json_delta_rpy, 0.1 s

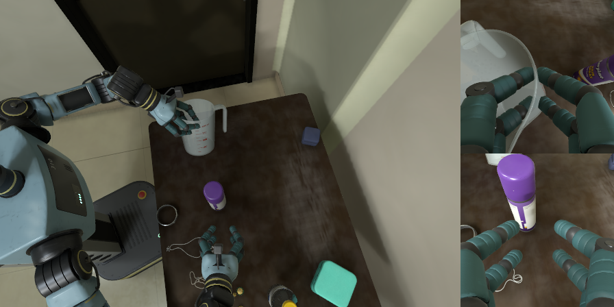R 439 -340 184, 39 66 -64, 87 -50 1, 35, tips 19 -26 131, 19 25 131, -19 26 131, -19 -25 131. L 506 -21 196, 48 -48 -74, -46 -85 25, 0, tips 19 5 130, 19 -9 130, -19 -7 130, -19 7 131. Camera 455 -403 922, 14 32 -94, 88 -48 -3

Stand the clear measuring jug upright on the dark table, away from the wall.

{"left": {"position": {"x": -7.4, "y": -1.8, "z": -3.0}, "rotation": {"roll": 3.0, "pitch": -1.5, "yaw": -1.9}}}
